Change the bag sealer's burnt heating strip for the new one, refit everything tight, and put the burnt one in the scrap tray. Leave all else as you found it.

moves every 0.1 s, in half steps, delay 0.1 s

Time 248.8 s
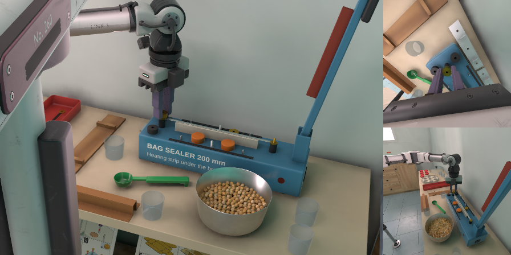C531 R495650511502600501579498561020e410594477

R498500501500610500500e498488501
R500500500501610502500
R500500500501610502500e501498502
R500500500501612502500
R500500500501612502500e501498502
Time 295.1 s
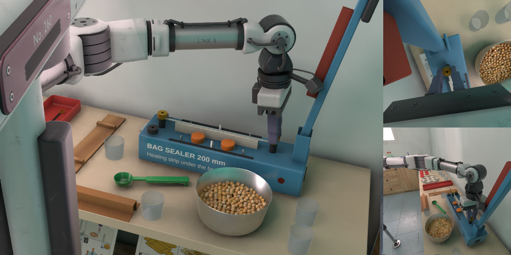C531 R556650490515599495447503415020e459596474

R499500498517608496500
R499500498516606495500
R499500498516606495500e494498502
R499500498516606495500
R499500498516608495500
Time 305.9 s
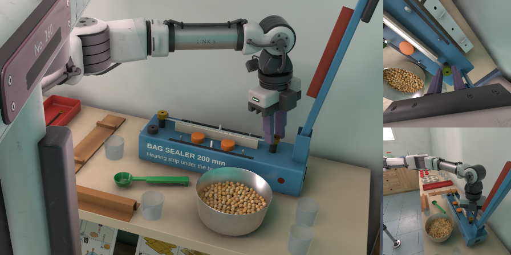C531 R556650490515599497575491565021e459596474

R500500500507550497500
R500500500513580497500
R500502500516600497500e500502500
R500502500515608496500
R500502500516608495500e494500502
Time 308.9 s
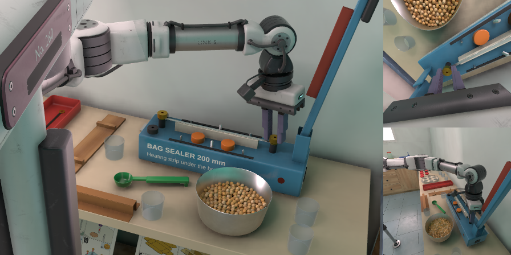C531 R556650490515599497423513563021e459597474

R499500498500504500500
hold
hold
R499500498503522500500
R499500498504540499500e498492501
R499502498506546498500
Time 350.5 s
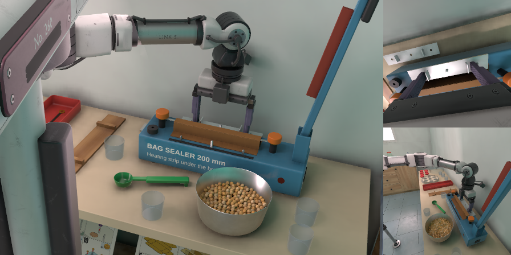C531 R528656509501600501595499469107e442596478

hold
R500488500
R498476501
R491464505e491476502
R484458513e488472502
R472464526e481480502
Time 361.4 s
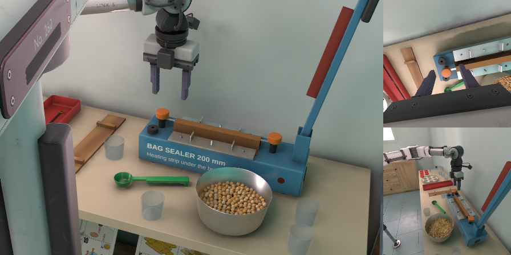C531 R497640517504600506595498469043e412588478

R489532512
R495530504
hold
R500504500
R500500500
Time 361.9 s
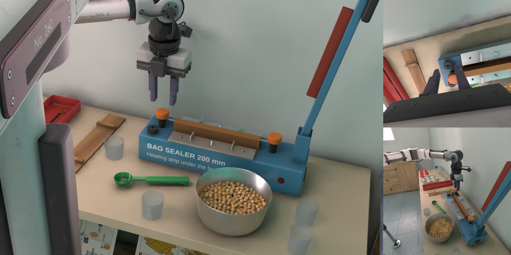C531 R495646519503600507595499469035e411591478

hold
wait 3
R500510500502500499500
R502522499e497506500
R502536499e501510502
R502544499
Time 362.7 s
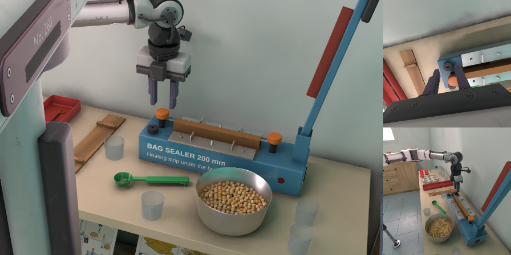C531 R496650519504600507595498469035e410592478

R500540500
R500528500
R500512500
hold
hold
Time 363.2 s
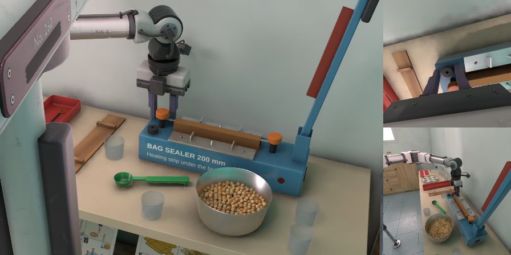C531 R496657519504600507595498469035e410596478

R500500500500500500465
hold
hold
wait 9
R500498500
R500494500
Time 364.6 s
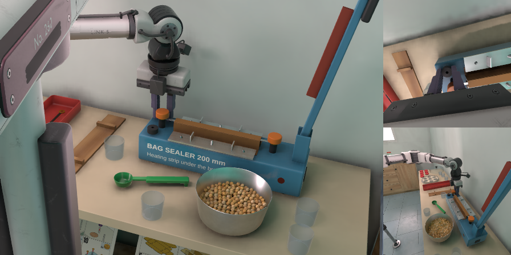C531 R496656519504600507595498469022e410596478

R500492500
R500490500
R504480499
R513472497
R532472492
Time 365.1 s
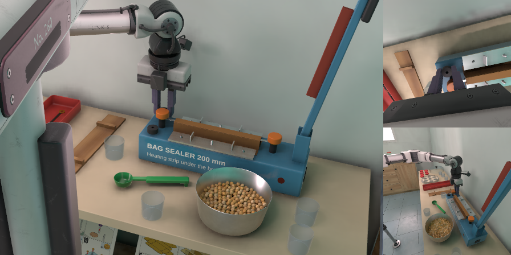C531 R497652518504600507595498469022e411594478

R554476484e545484507
R582478477
R598478472
R598480472e584486502
R585482478e576482498
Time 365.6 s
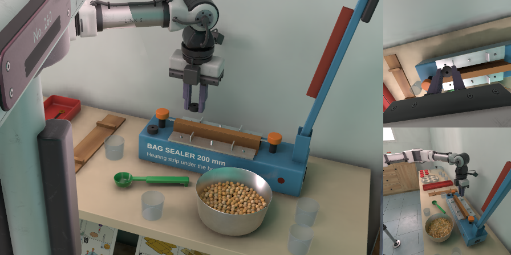C531 R518646512504600507595499469022e430590479

R563496482
R540514488
R519524495
R507526497
R502516499
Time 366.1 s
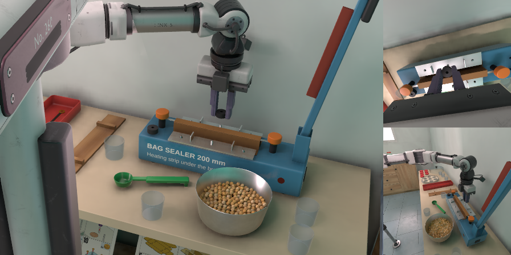C531 R528649509504600507595498469022e439592479

hold
hold
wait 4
R500506500
R500512500
R500516500501500502500
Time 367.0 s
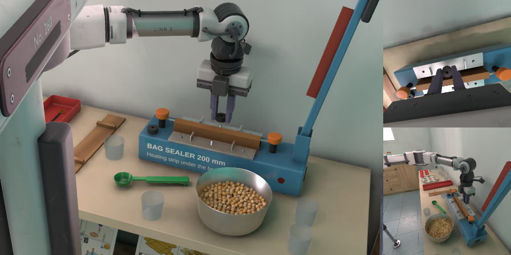C531 R528651509504600507595498469022e439593479

R500516500
R500514500
R500512500
hold
R500502500
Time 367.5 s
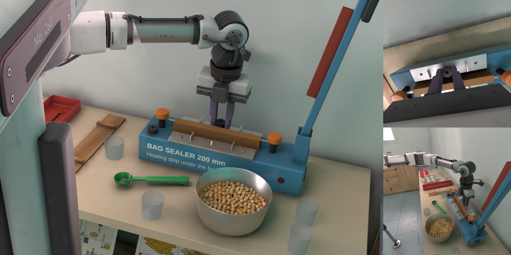C531 R528654509504600507595499469022e439595479

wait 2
R499502498501524502500e501494502
R499502498501554504500
R499502498501580507500
R499502498503600510500e503490500
R499502498504608512500
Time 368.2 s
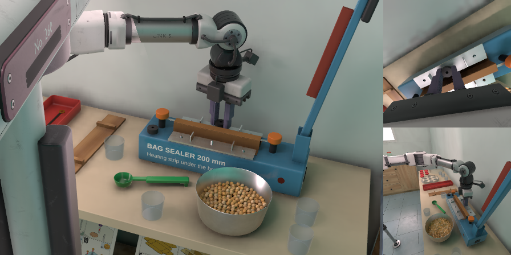C531 R528654509505600506572501430022e439594479

R497500500504610512500
R499500498504612512500e504494499
R500500500506612511500
R500500500506610511500e503490500
R500500500505610509500
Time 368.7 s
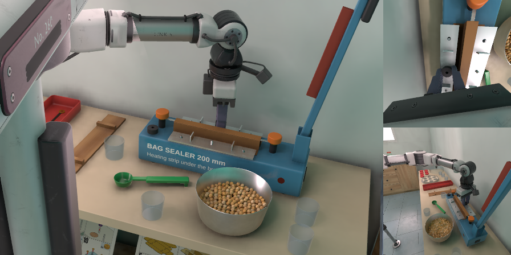C531 R528654509504600505476506403022e440593479

R499500498505612509500e498494501
R499500498506610508500
R499500498505610509500e498494501
R500500500503610507500
R499500498502610509500e498494501
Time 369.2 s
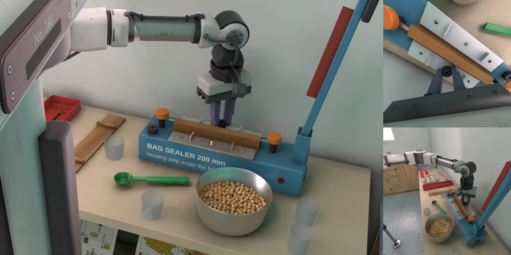C531 R528654509503600507404504472022e440592479

R497500500502610509500
R497500500503610510500
R497500500503606510500
R497500500503590510500
R497500500502566509500
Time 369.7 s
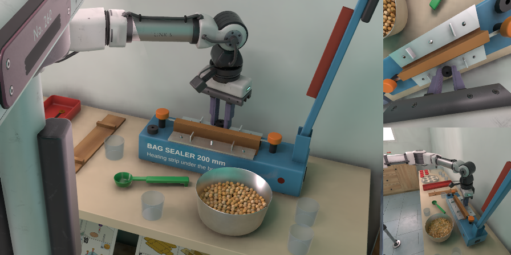C531 R528654509505600507425499566022e439593479

R497500500501536507500
R498500501502512506500
hold
hold
R497500500503498503510
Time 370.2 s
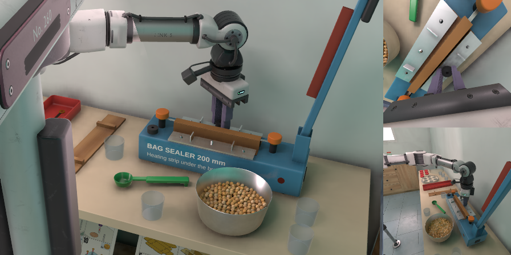C531 R528654509504600506443497582022e439593479

R497500500503492503506
R498500501501474502500
R498500501502450499500
R498500501500422497500
R500500500498402494500
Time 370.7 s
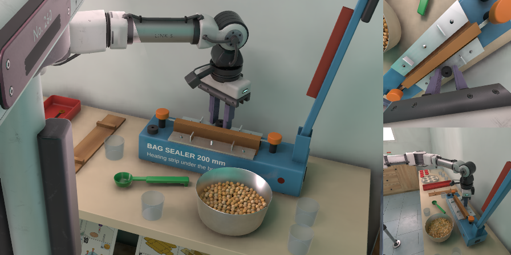C531 R528654509503600507422498563028e439594479

R500502500499394493500
R502500499499392493500
R502500499498392491500e500464503
R500500500498392491500
R498496501499390493500e498488501
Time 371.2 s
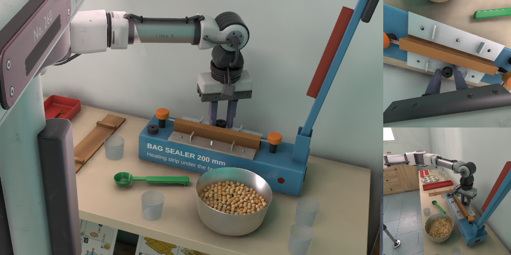C531 R528654509503600507409506459028e440592479

R500502500498390491500
R500502500498392491500e498500501
R500500500498392491500
R500498500498392491500e498498501
R500500500497390493500
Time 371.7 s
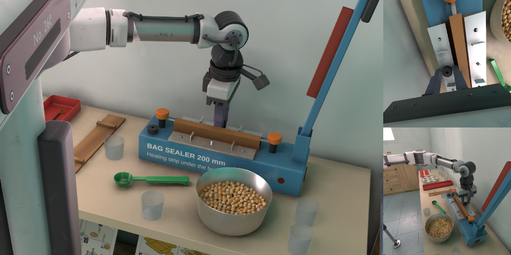C531 R528654509504600507489508401028e439593479

R500500500497390493500
R500502500498392491500e498502501
R500500500498392491500
R500498500498392491500
R500500500498390491500e497504500
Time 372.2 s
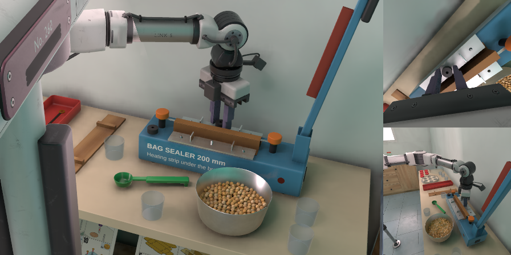C531 R528654509504600507579501439028e439594479

R500500500498390491500
R500500500498392491500e500504500
R500502500497396493500
R500500500498414494500e506500501
R500500500499438496483
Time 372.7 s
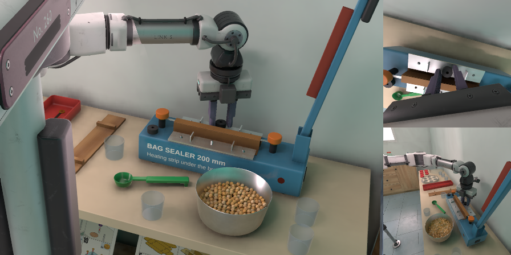C531 R528655509503600507595495530028e439595479

R500498500500462497500
R500500500499482498500
R500500500500514500500
R500502500501546504500
R500502500502576506500e497492500
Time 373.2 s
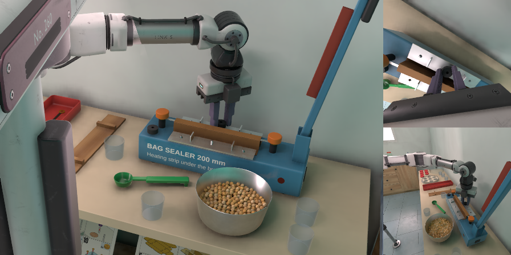C531 R528654509504600508593494537024e439596479

R500500500501598507500
R500500500502608509500
R500500500502608509500e500492500
R499500498503608510500
R497500500503610510500
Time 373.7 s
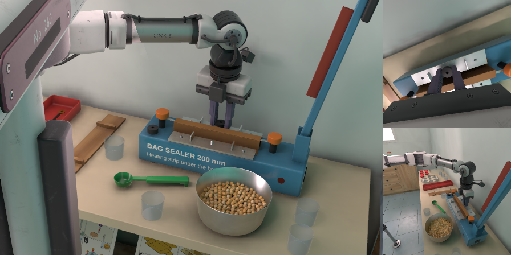C531 R529654509505600507579500439023e439594479

R497500500503610510500e506490501
R498500501506610511500
R498500501506610511500
R498502501505610509500e503494500
R498502501506610508500
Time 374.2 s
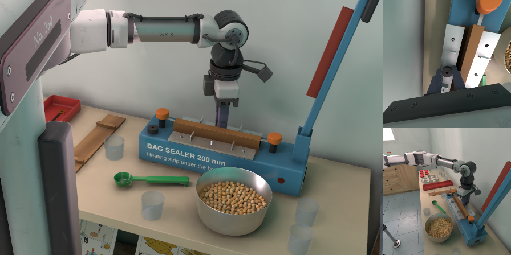C531 R529654509504600505488506401023e440593479

R498502501506608508500e498494501
R498500501505608509500
R498500501503610507500e498496501
R498500501503610507500
R498500501503610507500e498496501
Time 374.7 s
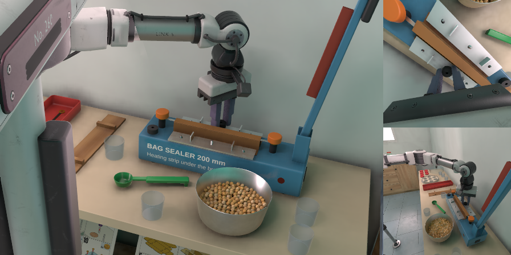C531 R528654509503600507408505460023e440592479

R498500501502608509500
R498500501502608509500
R498500501503610510500
R498500501503606510500
R498500501503586507500
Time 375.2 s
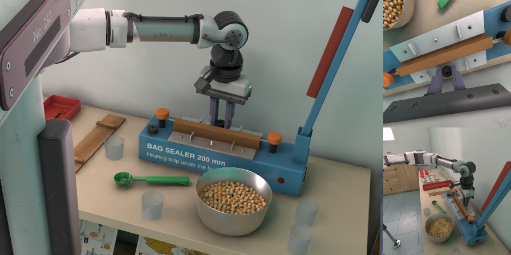C531 R528654509504600506418500557022e439593479

R498500501503564507510
R498500501505540506506
R498500501504520505500
R498500501503508503500
Re507476499
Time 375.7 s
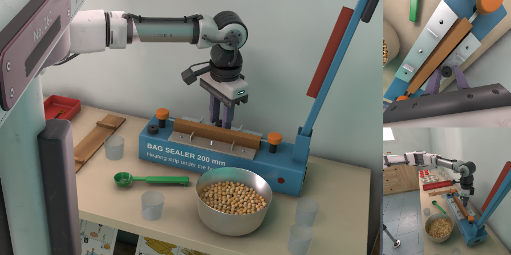C531 R528655509503600507442496582028e439594479

hold
hold
R500502500
hold
hold
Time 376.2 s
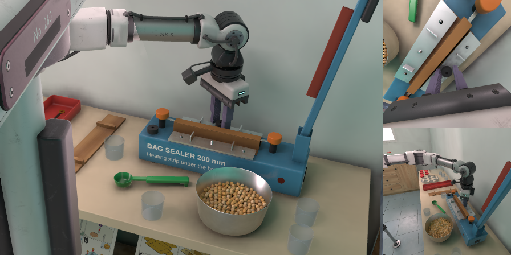C531 R528655509503600507442496582028e440592479

hold
R500500500499478498500
R500500500499450496500
R500500500499422496500
R500500500499402493500
R502500499498394491500
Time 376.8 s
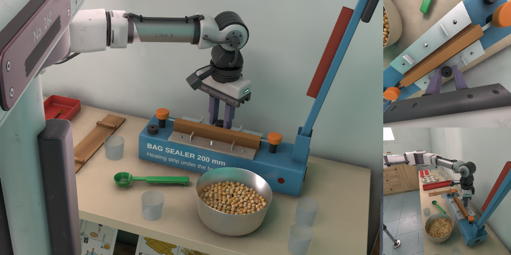C531 R528655509502600507413499549028e440594479

R500500500498392491500e501480502
R500500500498390491500
R500498500498390491500e501490502
R500502500497392493500
R500500500498392491500e501502502
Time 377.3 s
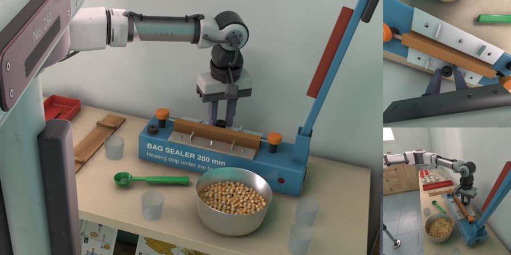C531 R528655509503600507413506451028e440592479

R502500499498390491500
R500500500498390491500e501500502
R500500500497390493500
R500500500497390493500e503502500
R500500500499392493500
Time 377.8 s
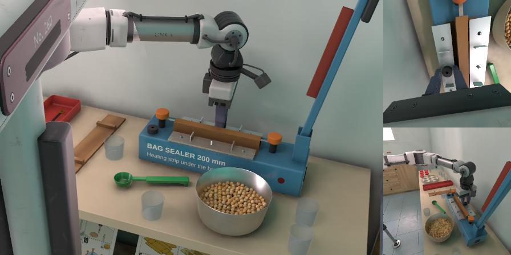C531 R528655509504600506499506400028e440593479

R500500500499392493500e500504500
R500500500498390491500
R498500501498390491500
R500500500498392491500
R500500500498392491500e497494500
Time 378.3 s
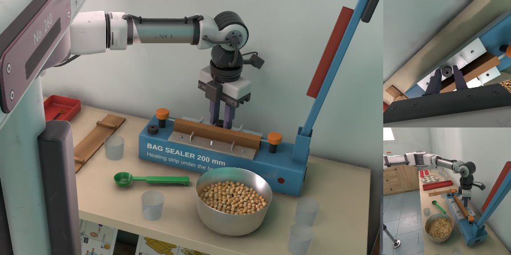C531 R528655509504600507585501448028e439596479

R500500500498390491500
R500500500498394491500e497498500
R500504500498414494500
R500500500499436496483
R500498500499460496500
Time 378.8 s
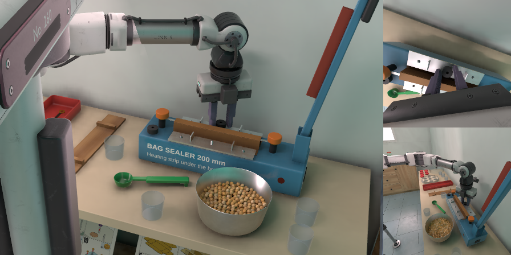C531 R528655509503600508593494535028e439596479

R500498500499484498500
R500500500501516502500
R500500500501546504500e500494500
R500502500501576504500
R500502500501598507500e497492500
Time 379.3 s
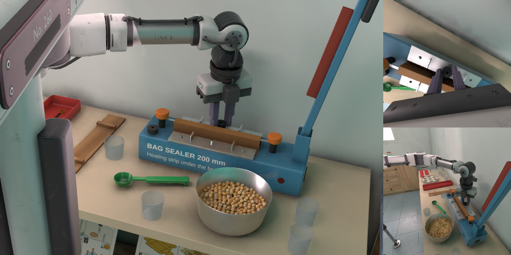C531 R528655509504600508597495525023e439595479

R500500500502606509500
R499500498503608510500
R499500498503610510500e503492500
R500502500503610510500
R498502501503610510500e503490500
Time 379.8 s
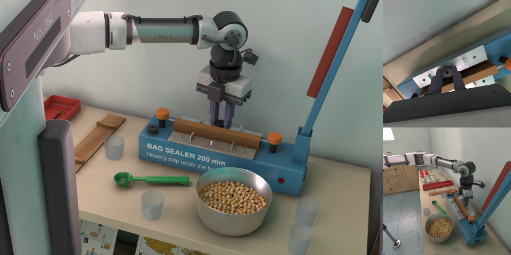C531 R528654509504600506572501431023e439594479

R498502501505610509500
R498502501505608509500
R498502501505608509500e503492500
R498502501506610508500
R498502501506610508500
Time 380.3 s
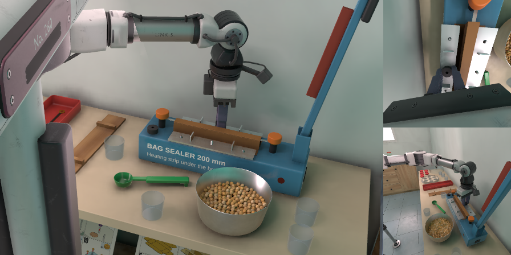C531 R528655509504600505488505401023e440593479

R498502501505610509500e501496502
R498502501505610509500
R498502501503610507500e498494501
R498500501503610507500
R498500501505608509500e501496502
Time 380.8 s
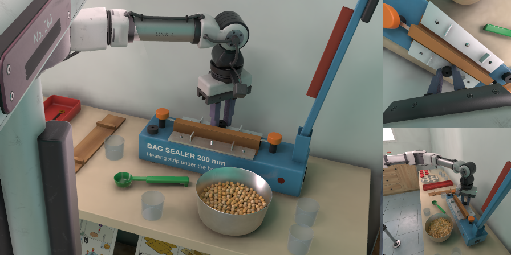C531 R528655509503600506405505470022e440592479

R498500501503608510500
R498500501503610510500
R498502501503606510500
R498502501502586509500
R498502501502562509510
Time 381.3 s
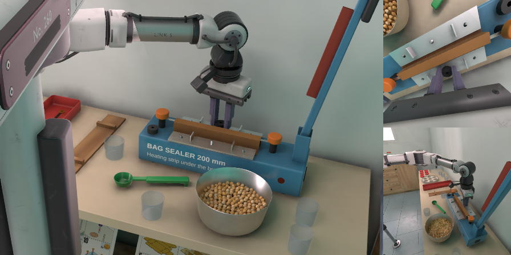C531 R528655509504600507423499564022e439593479

R498500501502540506506
R498500501504522505500
hold
R500500500
hold
